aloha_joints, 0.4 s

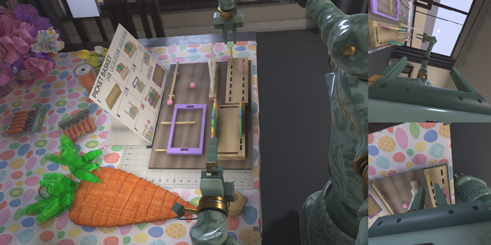R joints 101 80 -78 89 -133 122 -124, 480 -532 144, 0 0 -100, -100 0 0, 24. L joints 93 71 -76 110 -22 60 -11, 484 159 304, 0 -100 0, 1 0 100, 110. Torso joints 195. Base. Camera 390 654 1011, 20 -64 -74, -98 -11 -16
[1.620, 1.232, -1.332, 1.926, -0.383, 1.043, -0.193, 1.00, 1.765, 1.405, -1.355, 1.551, -2.314, 2.125, -2.156, 0.22, 0.195, 0.000, 0.000, 0.000]

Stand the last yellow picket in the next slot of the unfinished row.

[1.620, 1.231, -1.332, 1.926, -0.383, 1.043, -0.193, 1.00, 1.741, 1.406, -1.356, 1.550, -2.301, 2.087, -2.137, 0.22, 0.195, 0.000, 0.000, 0.000]
